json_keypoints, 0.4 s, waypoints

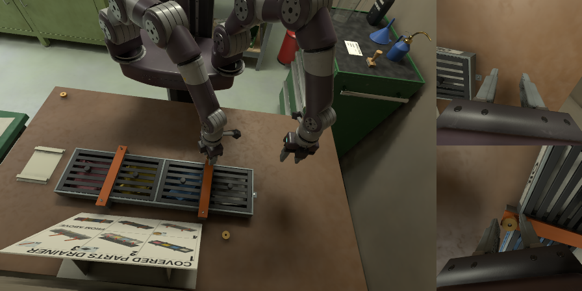R 361 161 72, 1 0 -100, 87 49 1, 38. L 370 445 146, 0 0 -100, 0 100 0, 42. Base. Camera 770 166 812, -53 3 -85, -8 99 8
{"right": {"points": [360.5, 161.3, 191.9, 335.9, 147.5, 71.8, 386.5, 175.5, 72.1]}, "left": {"points": [370.4, 444.9, 265.9, 370.4, 475.8, 145.8, 370.1, 413.7, 145.9]}, "base": [0.0, 0.0, 0.000]}

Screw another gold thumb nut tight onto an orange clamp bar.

{"right": {"points": [361.1, 161.3, 191.8, 356.8, 132.7, 71.7, 366.1, 189.9, 71.8]}, "left": {"points": [370.3, 444.8, 265.8, 370.3, 475.8, 145.8, 370.0, 413.7, 145.8]}}
